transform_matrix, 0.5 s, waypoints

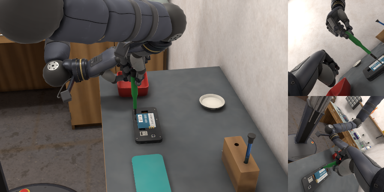R 431 -93 1016, 4 13 -99, -69 72 7, 0, tips 13 38 124, 17 62 125, 7 45 62, -10 43 56, -21 39 53. L 427 25 961, 84 21 -49, -51 5 -86, 0, tips 21 -44 81, 17 -48 124, 6 -44 74, -10 -40 66, -23 -38 60. Base. Camera 509 -868 1489, -6 83 -56, 100 7 -1
right matrix: -0.726 -0.687 0.039 0.431 -0.677 0.723 0.134 -0.093 -0.120 0.071 -0.990 1.016; gripper: 0.000; thumb: 0.013 0.038 0.124; index: 0.017 0.062 0.125; middle: 0.007 0.045 0.062; ring: -0.010 0.043 0.056; little: -0.021 0.039 0.053
left matrix: 0.157 -0.514 0.843 0.427 -0.976 0.049 0.211 0.025 -0.150 -0.857 -0.494 0.961; gripper: 0.000; thumb: 0.021 -0.044 0.081; index: 0.017 -0.048 0.124; middle: 0.006 -0.044 0.074; ring: -0.010 -0.040 0.066; little: -0.023 -0.038 0.060
base: 0.000 0.000 0.000

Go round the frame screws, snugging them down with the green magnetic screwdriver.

right matrix: -0.726 -0.687 0.041 0.432 -0.677 0.724 0.134 -0.093 -0.121 0.070 -0.990 1.019; thumb: 0.018 0.059 0.116; index: 0.019 0.042 0.117; ring: -0.011 0.042 0.056; little: -0.021 0.039 0.054
left index: 0.017 -0.048 0.125; middle: 0.006 -0.044 0.075
